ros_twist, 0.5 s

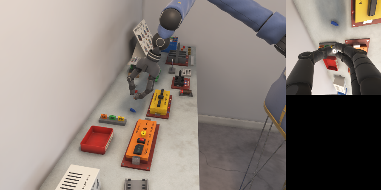R 799 -52 144, 37 9 -92, -87 37 -31, 8, tips 0 -16 176, 15 13 177, -15 16 178. Base. Camera 711 946 670, 5 -88 -47, -100 -8 4

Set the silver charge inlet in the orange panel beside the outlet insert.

twist: {linear: {x: -0.090, y: 0.216, z: -0.062}, angular: {x: -0.22, y: 0.72, z: 0.42}}
gripper: {position: 0.000}
thumb: {thumb_x: 0.000, thumb_y: 0.013, thumb_z: -0.008}
index: {index_x: 0.000, index_y: -0.010, index_z: -0.006}
middle: {middle_x: 0.000, middle_y: -0.008, middle_z: -0.005}
cmd_vel: {linear: {x: 0.000, y: 0.000}, angular: {z: 0.000}}
